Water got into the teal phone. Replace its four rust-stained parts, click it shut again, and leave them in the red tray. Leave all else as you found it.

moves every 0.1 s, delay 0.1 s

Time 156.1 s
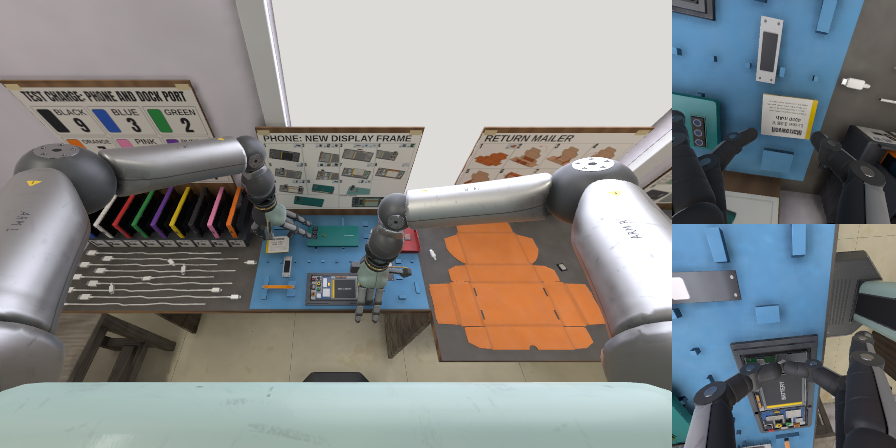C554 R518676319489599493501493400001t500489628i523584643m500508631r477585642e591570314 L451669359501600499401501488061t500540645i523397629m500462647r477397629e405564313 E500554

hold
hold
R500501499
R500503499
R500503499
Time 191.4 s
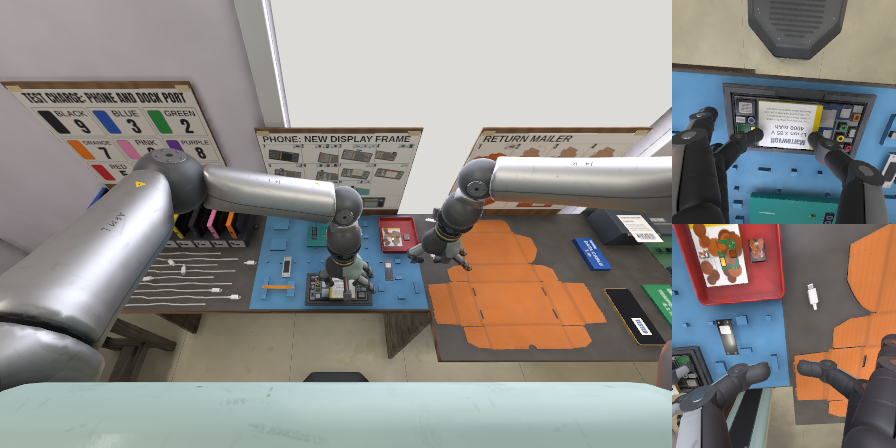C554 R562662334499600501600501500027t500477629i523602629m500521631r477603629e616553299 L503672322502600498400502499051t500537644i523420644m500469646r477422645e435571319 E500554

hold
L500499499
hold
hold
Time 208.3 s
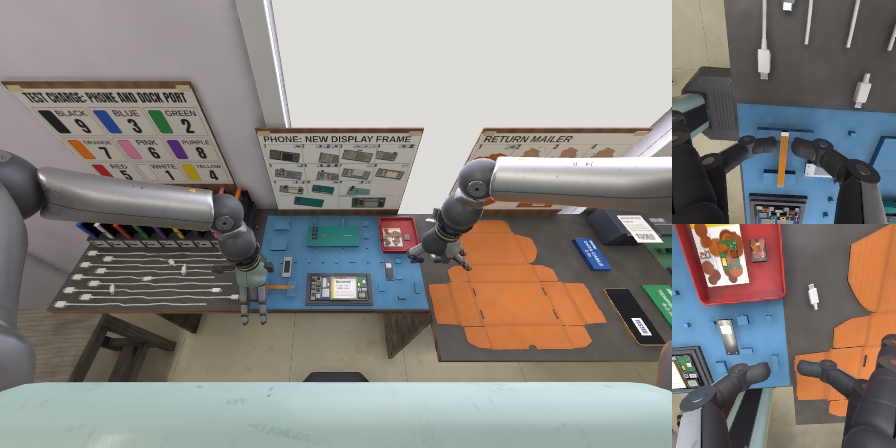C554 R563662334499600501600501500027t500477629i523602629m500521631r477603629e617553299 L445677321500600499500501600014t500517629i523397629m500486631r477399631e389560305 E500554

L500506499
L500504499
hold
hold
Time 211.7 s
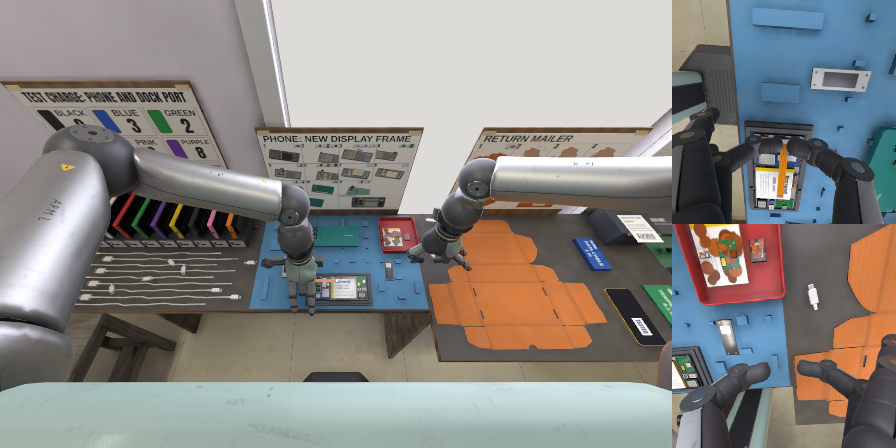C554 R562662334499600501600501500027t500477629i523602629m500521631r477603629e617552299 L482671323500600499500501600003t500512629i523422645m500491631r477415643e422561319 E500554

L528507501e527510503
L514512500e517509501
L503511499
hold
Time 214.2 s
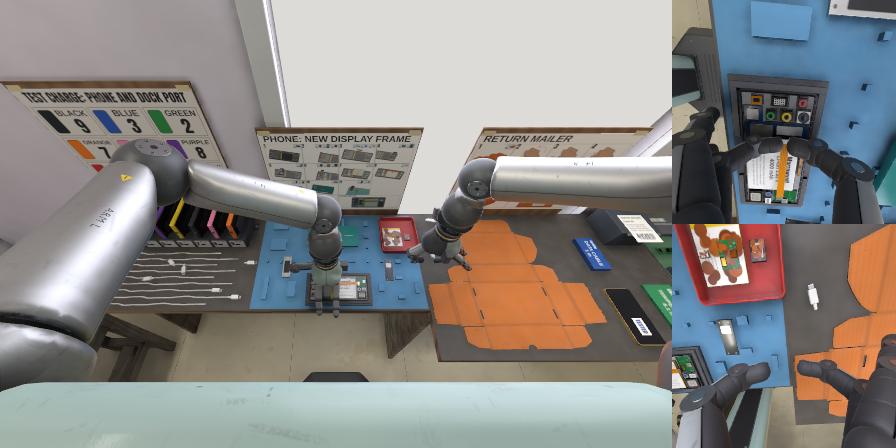C554 R562662334499600501600501500027t500477629i523602629m500521631r477603629e617553299 L492678323501600499499501600003t500512629i523422645m500491631r477415643e429567320 E500554

Lt500497498m500505498r500497498
L499501499t500499499m500502499r500499499
Lt500501500m500499500r500499500
L499500499
L499499499t500502500m500498500r500498499
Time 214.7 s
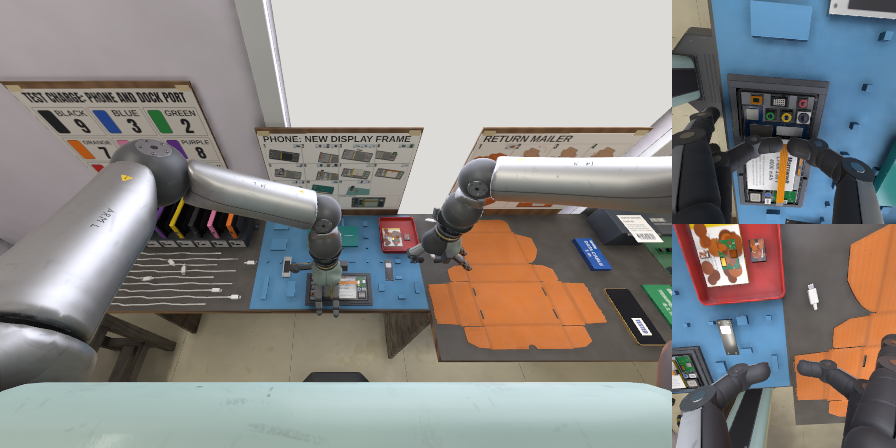C554 R562662334499600501600501500027t500477629i523602629m500521631r477603629e617553299 L492678323501600499499501600004t500512629i523422645m500491631r477416643e429567320 E500554

hold
L499498499t500504500i500493497m500496500r500495497
L499497499i500487493m500495500r500492494
Li500484491m500496500r500491494
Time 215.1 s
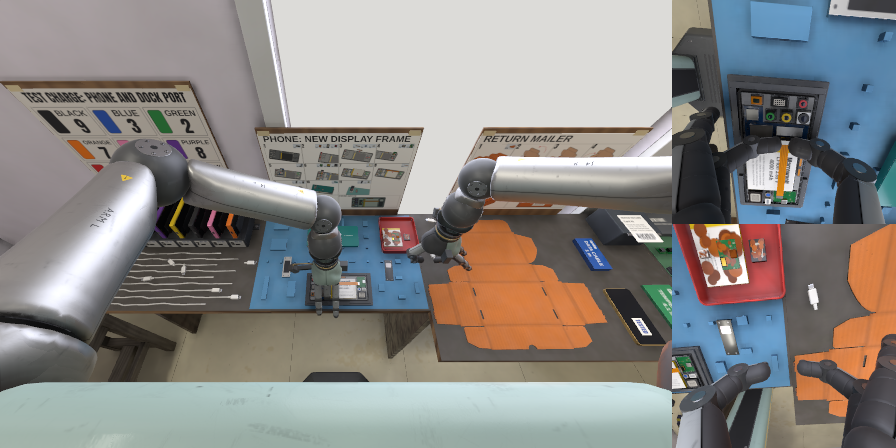C554 R562662334499600501600501500027t500477629i523602629m500521631r477603629e617553299 L492678323501600499499501600009t500515629i523418644m500489631r477413641e429566320 E500554

Lt500501500i500484489r500488490
Lr500488491
Lr500491493
L500499499t500497500i500495495m500502500r500492493
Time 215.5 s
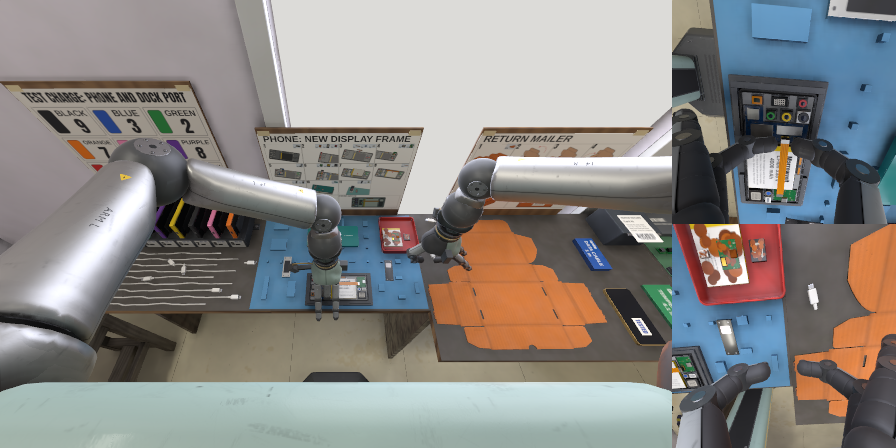C554 R562662334499600501600501500027t500477629i523602629m500521631r477603629e617552299 L492678323501600499499501600014t500516629i523403634m500485631r477404635e429566320 E500554

L501496499t500494500m500505500
L502493499m500505500
L508494499m500505500
L514496499t500496500m500505500
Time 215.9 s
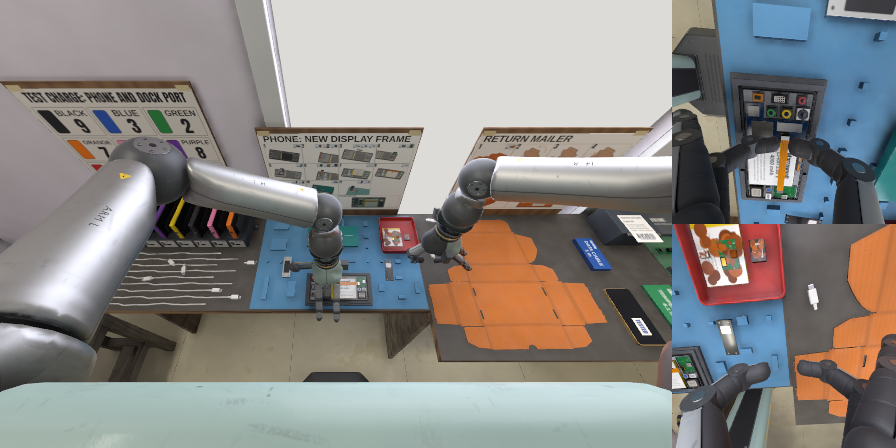C554 R562662334499600501600501500027t500477629i523602629m500521631r477603629e617552299 L493676323501600499499501600005t500512629i523402633m500489631r477398629e431566320 E500554

L518498499t500496500m500505500
L520500499m500505500
L516501499500500501500t500500499m500501499
L510501498t500498498i500497497m500505497r500502502
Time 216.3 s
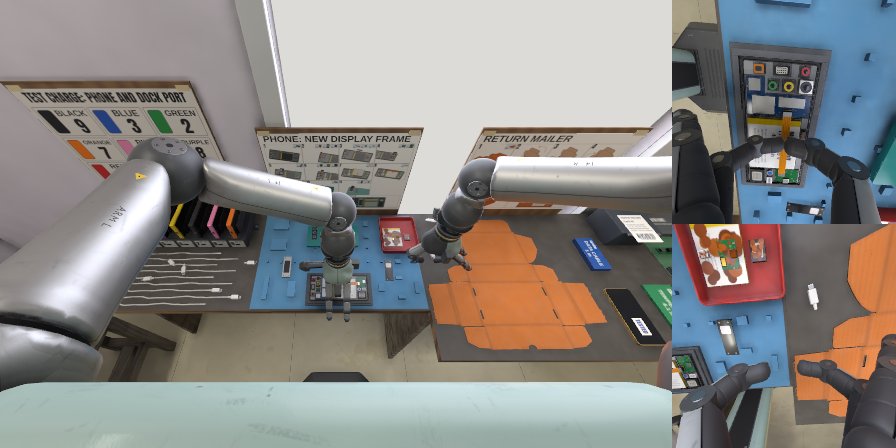C554 R562662334499600501600501500027t500477629i523602629m500521631r477603629e616553299 L501676323500600499499501600000t500509630i523402633m500494632r477397629e438567320 E500554

L505501498i500499499m500504497r500506505
Li500500499m500504498
Li500500499r500506505
Li500499500r500506504
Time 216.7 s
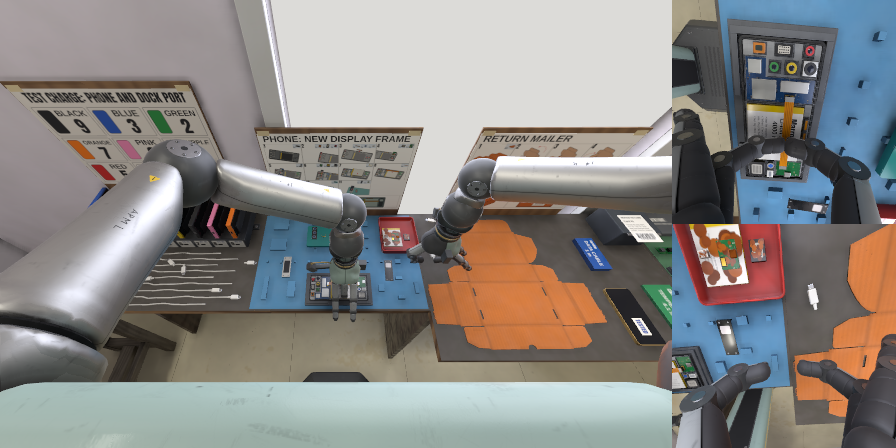C554 R562662334499600501600501500027t500477629i523602629m500521631r477603629e616552299 L503676323500600499499501600000t500509629i523405635m500495630r477402633e440567320 E500554

Lr500506504
L499501499i500498498
L499503500i500501500r500502502
L499504500i500503502
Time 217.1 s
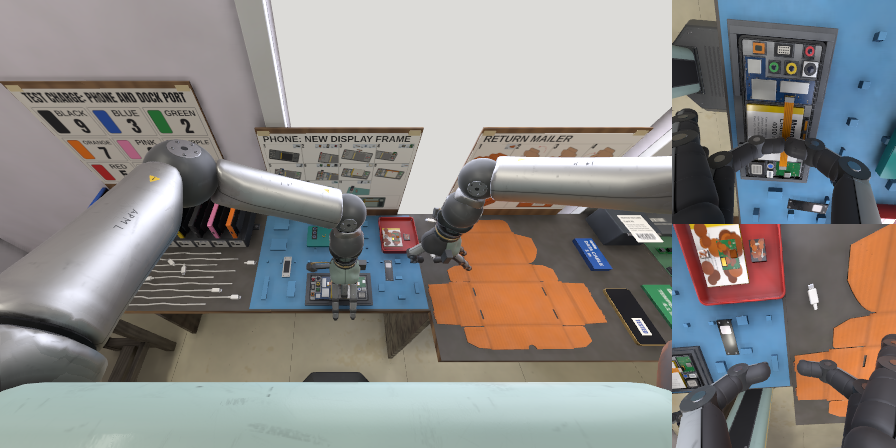C554 R562662334499600501600501500027t500477629i523602629m500521631r477603629e616552299 L503677323500600499499501600000t500509629i523404635m500495630r477408637e440568320 E500554

L499504499i500504503r500501501
L499504498
L499505499t500497498i500504502m500506497
L499505499t500496499i500505503r500503502
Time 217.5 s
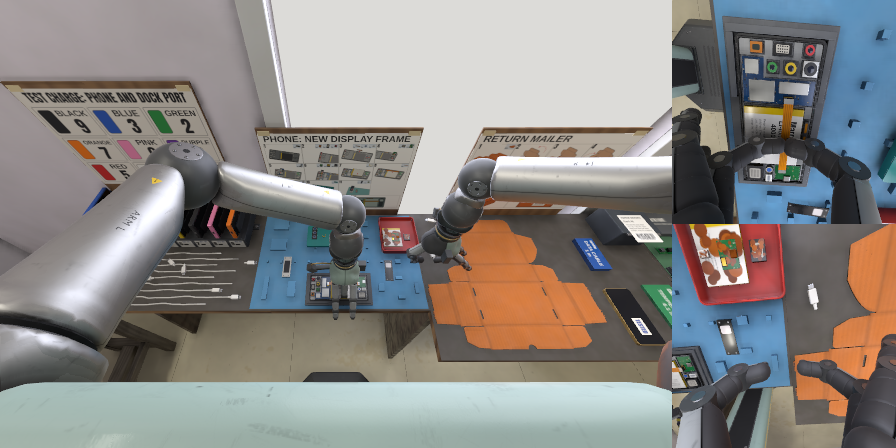C554 R562662334499600501600501500027t500477629i523602629m500521631r477603629e616553299 L503678324500600499499501600000t500509628i523408638m500495630r477409638e440569320 E500554

Li500507504r500505503
Li500507504r500506504
Li500507504r500506503
Li500507503r500505503
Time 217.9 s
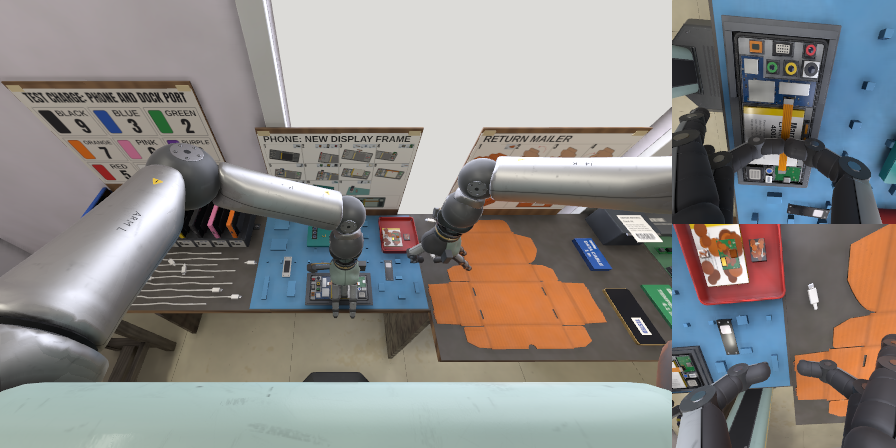C554 R562662334499600501600501500027t500477629i523602629m500521631r477603629e616553300 L503678324500600499499501600000t500508627i523416642m500495629r477414641e440569320 E500554

Li500505503
Li500504502r500504502
L499502499r500502501
L499500499
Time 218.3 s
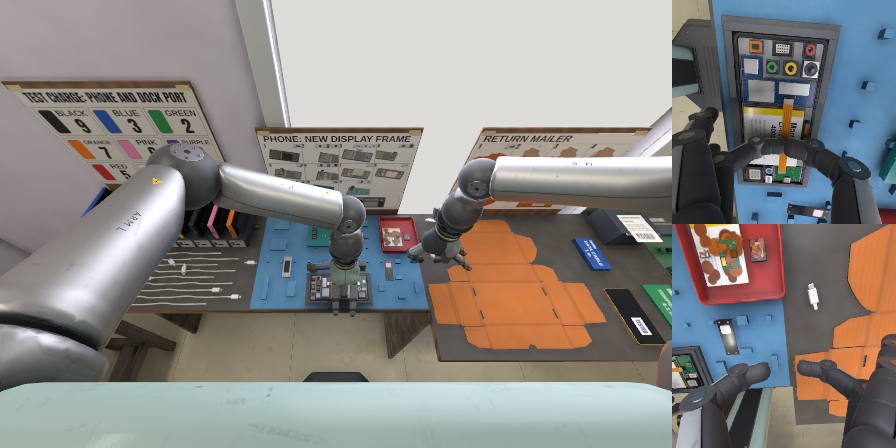C554 R562662334499600501600501500027t500477629i523602629m500521631r477603629e616553300 L503678324500600499499501600000t500508627i523421645m500495629r477419644e440569320 E500554

L499498499r500501500
L499496499
L499494499r500502500
L499493498r500502501
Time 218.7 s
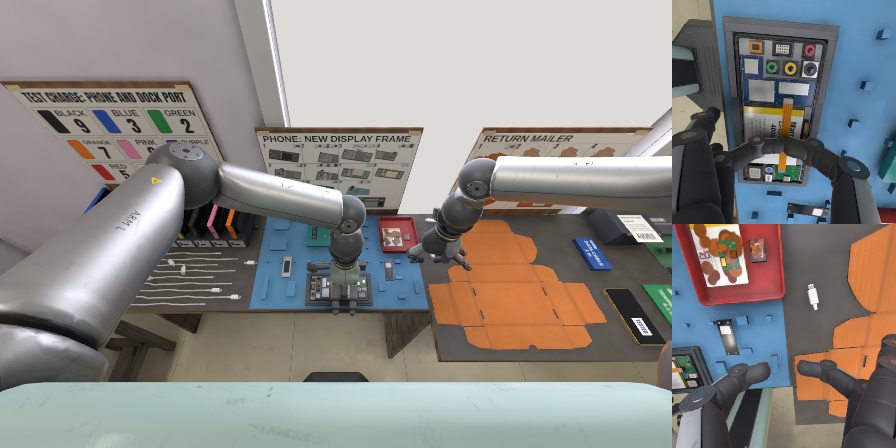C554 R562662334499600501600501500027t500477629i523602629m500521631r477603629e616552299 L503677323500600499499501600000t500508629i523422645m500495630r477420644e440568320 E500554

L499495498
hold
hold
R491503499 L496493500500503500500t500497498
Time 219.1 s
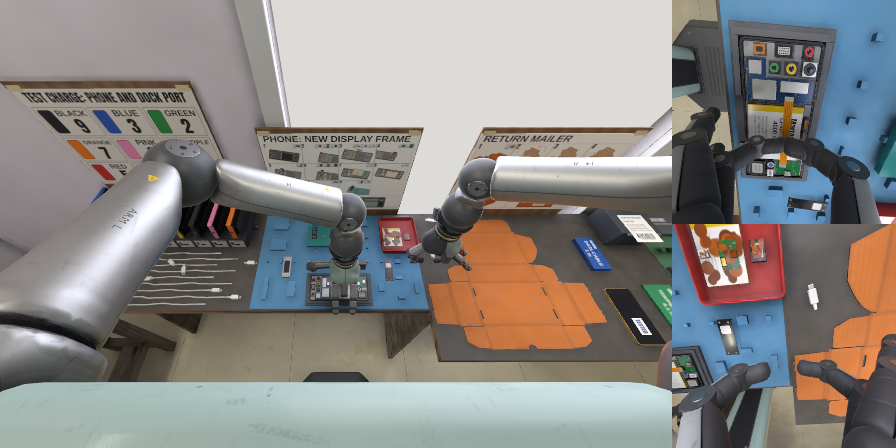C554 R562662334499600501600501500027t500477629i523602629m500521631r477603629e616552299 L503676323500600499499501600000t500508629i523422645m500495630r477422645e440567320 E500554

R481508499501500499500 L491487501500508500500t500501499i500494497m500501498r500494497
R471513499502500498500 L482489503499517500500t500509500i500485491m500491500r500486492
R464516499503500498500 L473495505499526500500t500515502i500481489m500484501r500477485e484483502
R460518499503500498500 L469499505499530500500t500514501i500484489m500485501
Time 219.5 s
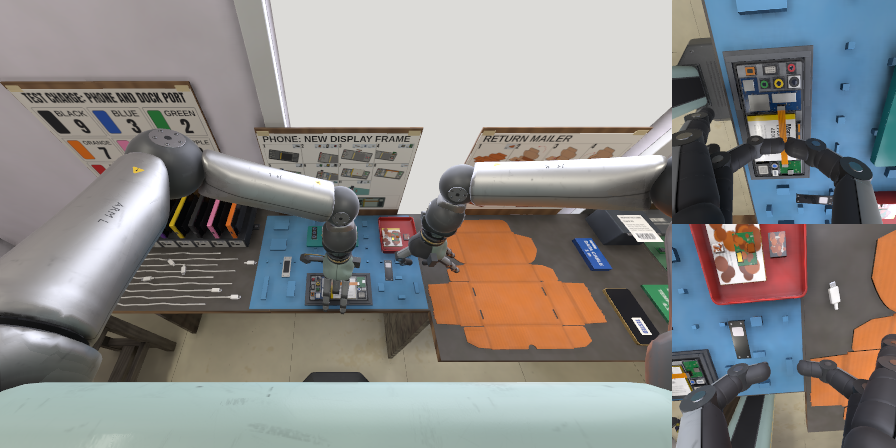C554 R551668334501600503600499500027t500477629i523602629m500521631r477603629e607557306 L496672325499600498524502597008t500514629i523410639m500488630r477410639e434561321 E500554

R463518499503500498500 L470500505499530500500t500509501i500488491r500488490
R473516499502499498500 L470500505500530500500t500504500m500496500
R485513499502500499500 L471500505500530501500i500497498
R494508499 L471500505500530501500i500496496r500498499
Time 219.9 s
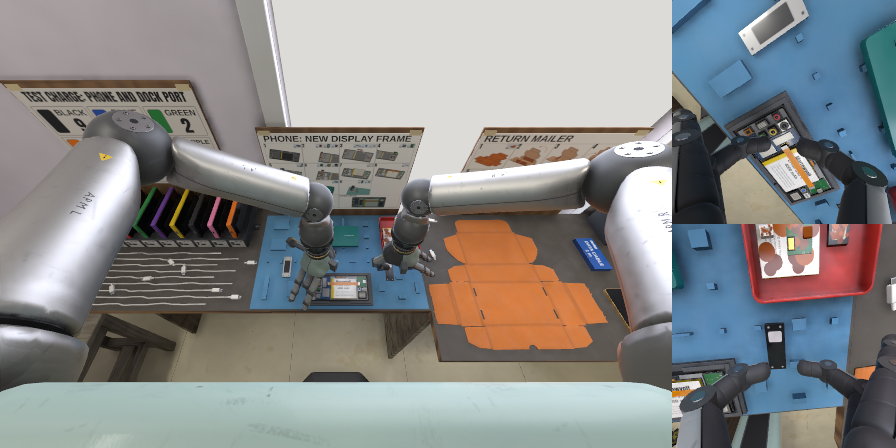C554 R540675333504600506600496500027t500477629i523602629m500521631r477603629e597563312 L484672327498600498564503577026t500522629i523401633m500479631r477399629e427555320 E500554

L471500505499530501500r500500501e482493497
L470500505499530501500i500497497r500499500e479500496
Re498498501 L472500505500528501500e478501496
L483500502500517500500e488502497
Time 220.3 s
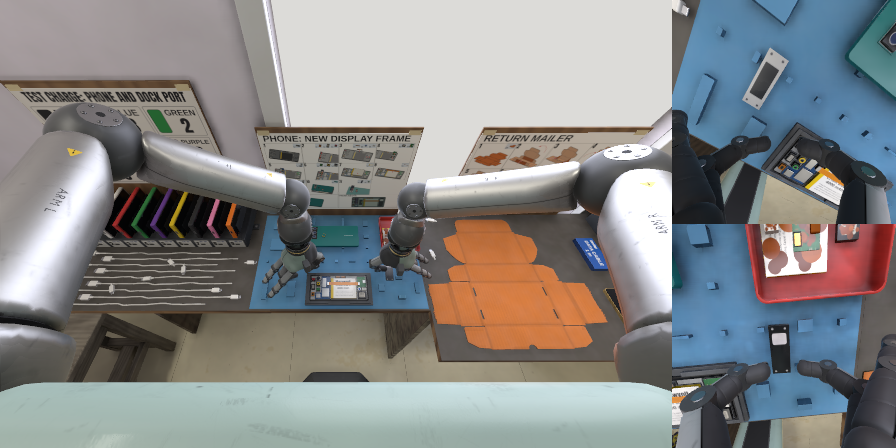C554 R539675334504600506600496500027t500477629i523602629m500521631r477603629e596563312 L471672330496600498591504541026t500523629i523398630m500479631r477397629e417553319 E500554

hold
hold
L501499499
hold
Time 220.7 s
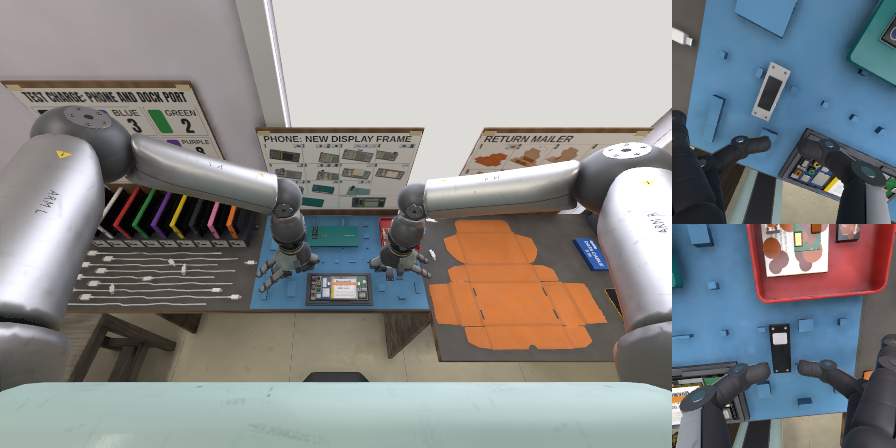C554 R539676334504600506600496500027t500477629i523602629m500521631r477603629e596563313 L469673330496600498593504536026t500523629i523398629m500479631r477397629e416554318 E500554

hold
L487500502500513500500e490503497
L477501504500524501500e481503494
L482500502500517501500
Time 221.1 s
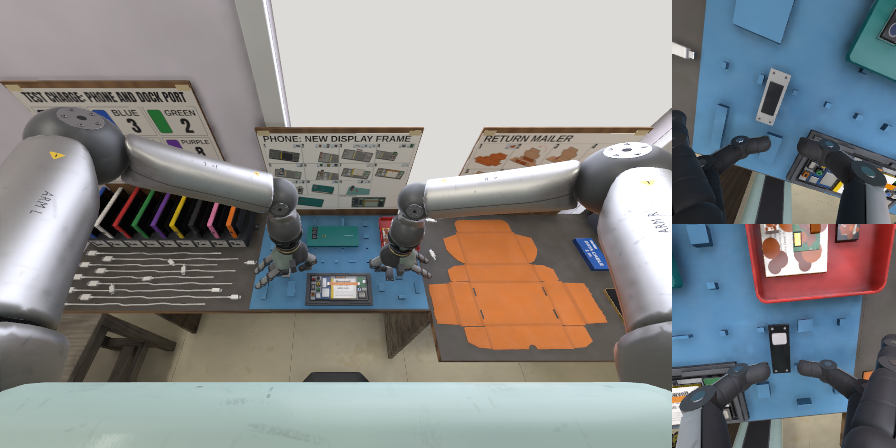C554 R539676334504600506600496500027t500477629i523602629m500521631r477603629e596562313 L464673331496600499598505519026t500523629i523398629m500479631r477397629e412554317 E500554

hold
hold
L501500499500500500500
hold
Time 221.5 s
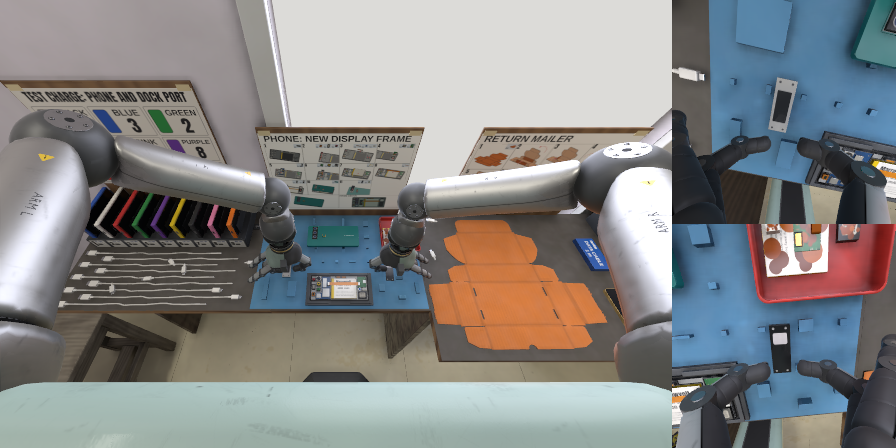C554 R539676334504600506600496500027t500477629i523602629m500521631r477603629e596562313 L463673331495600499599505514026t500523629i523398629m500479631r477397629e411554317 E500554

hold
R500504501 L494503500500507500500
R500509503500501500500 L490506501500514500500e495505498
R500510503500502500500 L492504501501511500500e493506497
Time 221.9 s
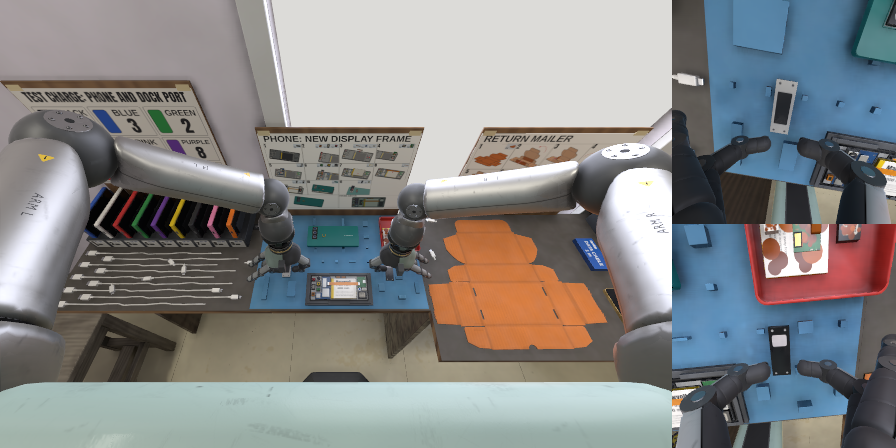C554 R539678335504600506600496499027t500477629i523602629m500521631r477603629e595564313 L461674332495600500600505504026t500523629i523398629m500479631r477397629e410555316 E500554

R499509503500502500500
R499507502500502500500 L500499499500500500500
R500504501
R501501500
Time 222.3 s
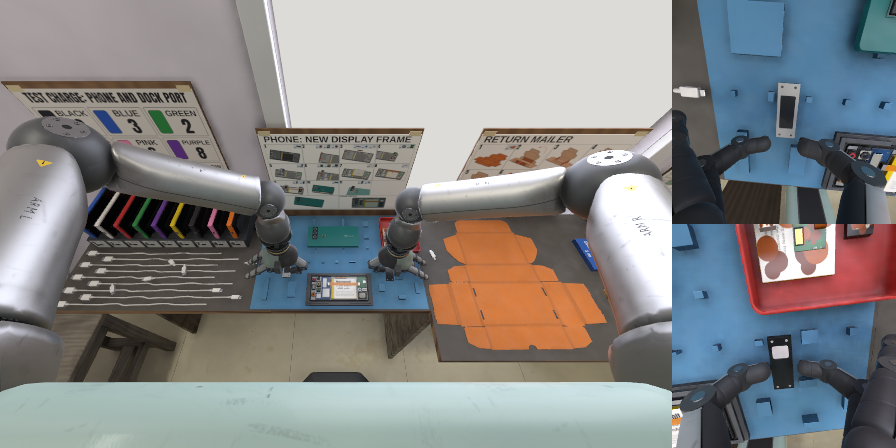C554 R539681336504600506600496496027t500477629i523602629m500521631r477603629e594566313 L460675332495600500600505501026t500523629i523398629m500479631r477397629e409556316 E500554

hold
hold
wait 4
L501499499
hold
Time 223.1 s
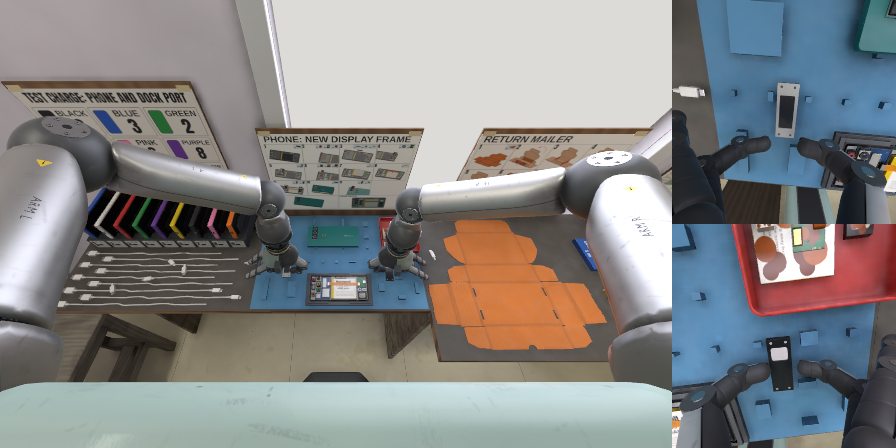C554 R539682336504600506600496496027t500477629i523602629m500521631r477603629e594566313 L460675332495600500600505501026t500523629i523398629m500479631r477397629e409556316 E500554

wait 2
Rt500504500m500496500
Rt500506500m500495500
Rm500495500
Rm500495500
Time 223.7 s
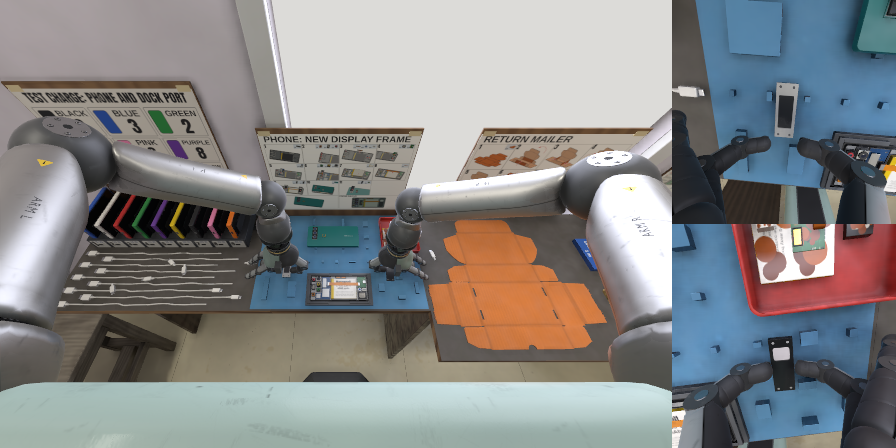C554 R539682336504600506600496496019t500481629i523602629m500517631r477603629e594566313 L461675332495600500600505501026t500523629i523398629m500479631r477397629e409556316 E500554

Rt500499500m500499499
R500500499t500500499i500498502m500495498r500497502
Rt500501498i500494505m500495497r500494505
Rt500503499m500494498r500494505
Rt500503499i500494505r500494505
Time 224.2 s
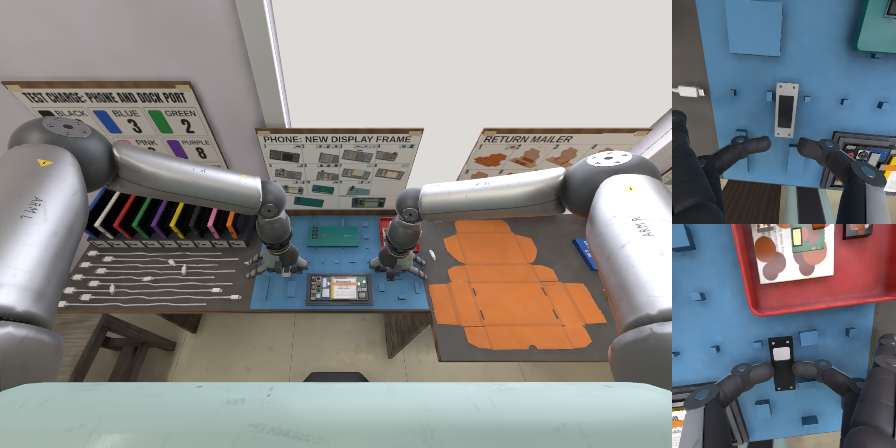C554 R539682336504600506600496496017t500481628i523598633m500515630r477598633e594566313 L460675332495600500600505501026t500523629i523398629m500479631r477397629e409556316 E500554

Ri500494505m500496499r500494505
Ri500494504r500493505
Ri500497502
hold
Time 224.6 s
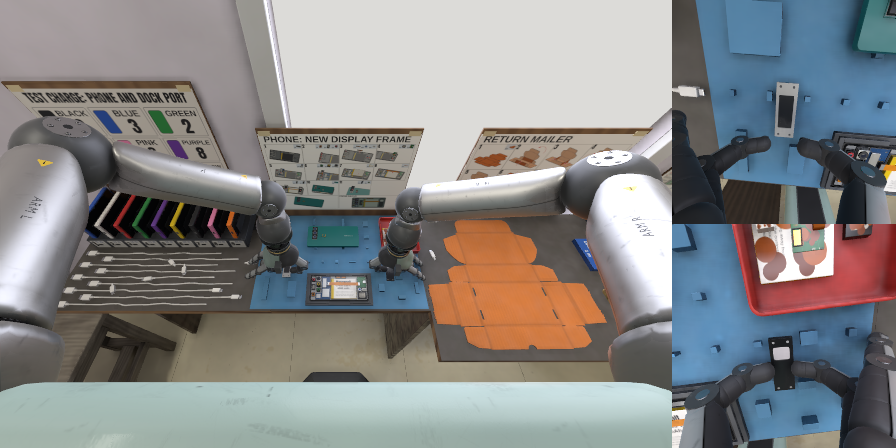C554 R540681336504600506600496496016t500481628i523592638m500515630r477594636e594566313 L461675332495600500600505501026t500523629i523398629m500479631r477397629e409556316 E500554

R499501499500500500500i500497502r500494504
hold
R500496499
R500488499
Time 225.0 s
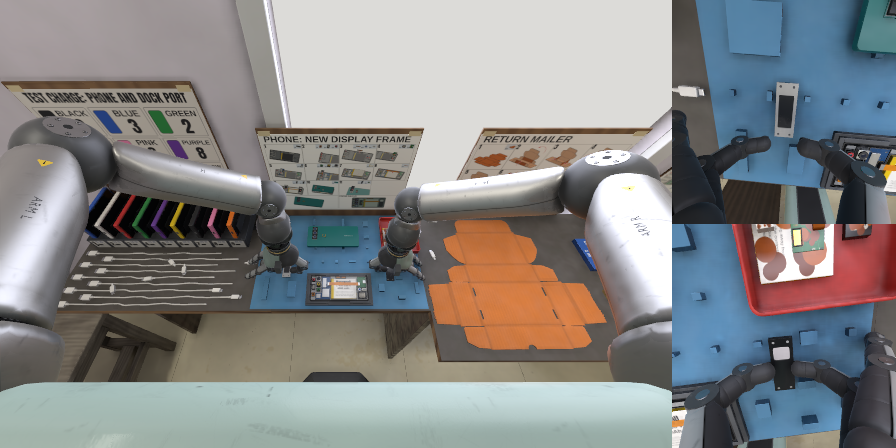C554 R539681336504600506600496496016t500481628i523590639m500515630r477592637e594566313 L461675332495600500600505501026t500523629i523398629m500479631r477397629e409556316 E500554

R494482496499500501500i500498501r500495503
R485480490499499501500
R475484482498498501500i500498501r500497502
R466493476497498502500i500498501r500497501
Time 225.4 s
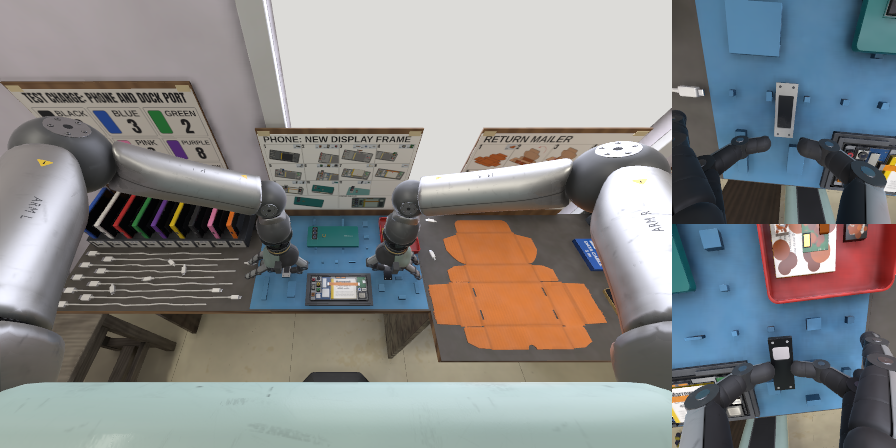C554 R533674332503600504600497498016t500481628i523588640m500515630r477587640e592563314 L460675332495600500600505501026t500523629i523398629m500479631r477397629e409556316 E500554

R463498475
R465501477498499502500i500498501
R473503482498499502500
R485507489499499501500
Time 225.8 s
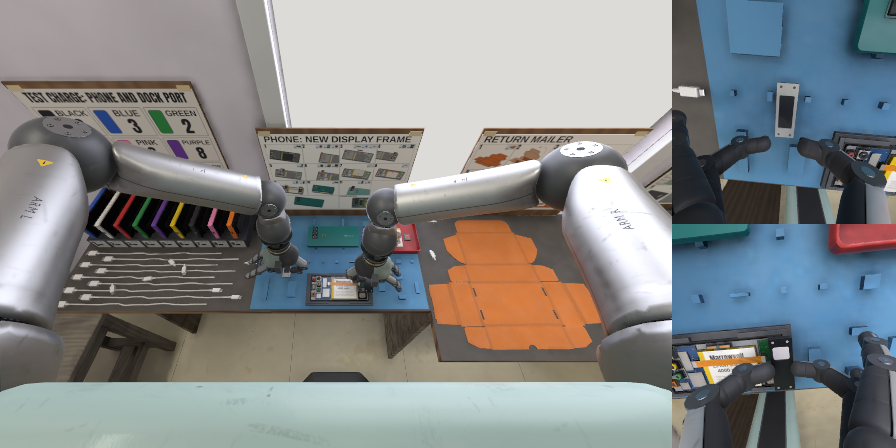C554 R519674322500600501600500500016t500481628i523586641m500515630r477584641e583566317 L461675332495600500600505501026t500523629i523398629m500479631r477397629e410556316 E500554

R494508494
hold
hold
hold
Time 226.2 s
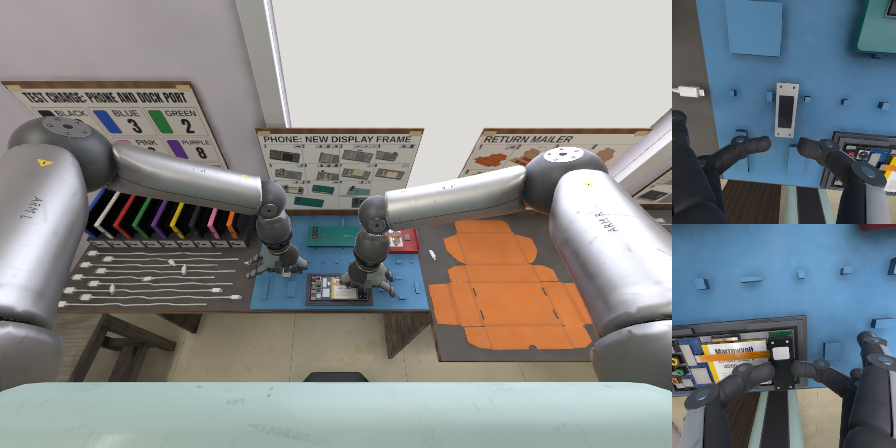C554 R517676321500600500600500500016t500481628i523586641m500515630r477585641e581568317 L461675332495600500600505501026t500523629i523398629m500479631r477397629e409556316 E500554

R500499499
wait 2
R500502499499500500500
R500504500
R500504500
R500503499
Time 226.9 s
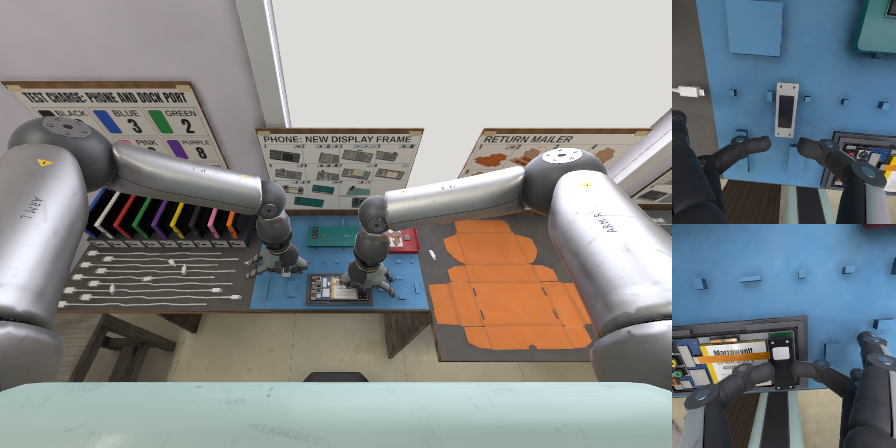C554 R517677321500600499600500500016t500481628i523586641m500515630r477585641e581569317 L461675332495600500600505501026t500523629i523398629m500479631r477397629e409556316 E500554

R500503498
R500503499
R500505499
R500506499
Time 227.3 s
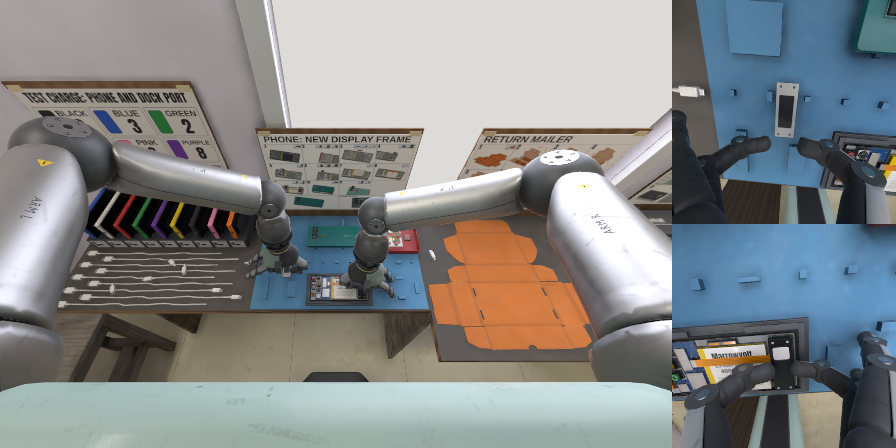C554 R517678322499600500600501500016t500481628i523586641m500515629r477585641e581569317 L461675332495600500600505501026t500523629i523398629m500479631r477397629e409556316 E500554

R501506499
hold
hold
R501503498
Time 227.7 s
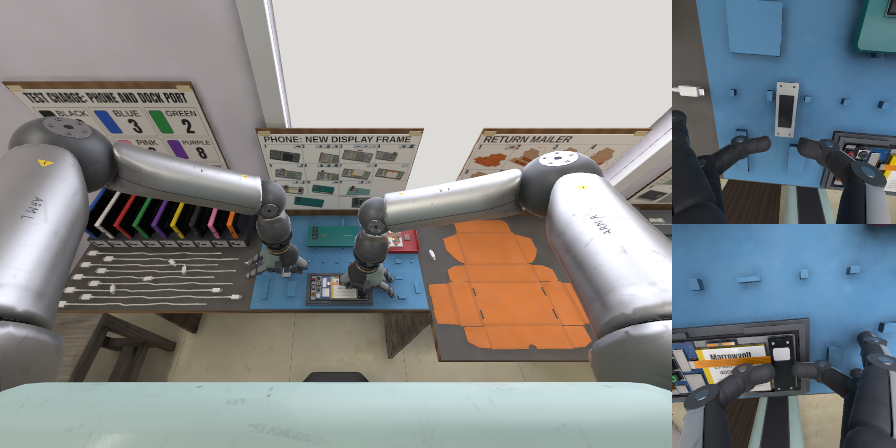C554 R517679322499600500600501500016t500482627i523586641m500516629r477585641e581570318 L461675332495600500600505501026t500523629i523398629m500479631r477397629e409556316 E500554

R501501498
R500500498
L500499499
hold
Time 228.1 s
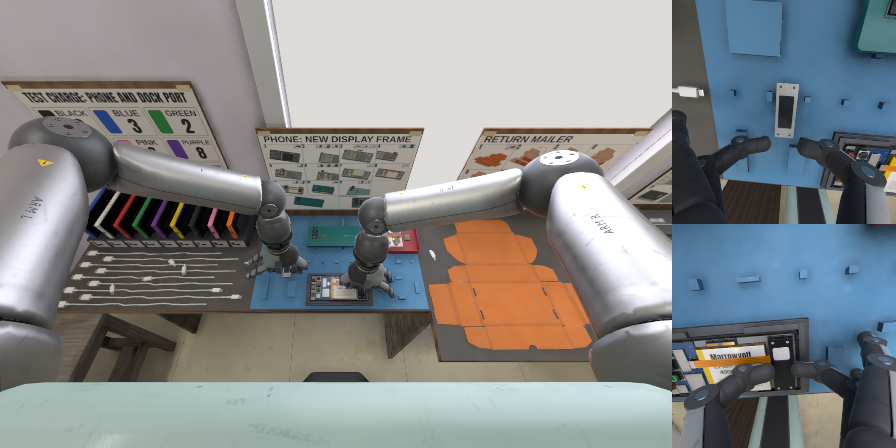C554 R517678321500600500600500500016t500481628i523586641m500515629r477585641e581569317 L461675332495600500600505501026t500523629i523398629m500479631r477397629e409556316 E500554

hold
R500500499t500501500m500498500
Rt500500499m500499500
R500499499t500499500m500501500
hold
Rt500498500m500502500
Rm500503500
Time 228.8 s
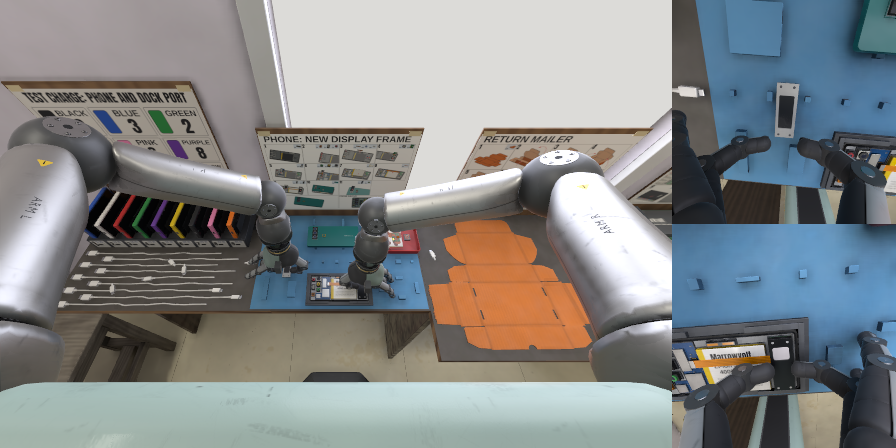C554 R517678321500600499600500500017t500481628i523586641m500515629r477585641e581569317 L461675332495600500600505501026t500523629i523398629m500479631r477397629e409556316 E500554

Rt500494500m500506500
R500498499m500506500
R501497499t500497500m500505500
R501496499i500507496r500507496
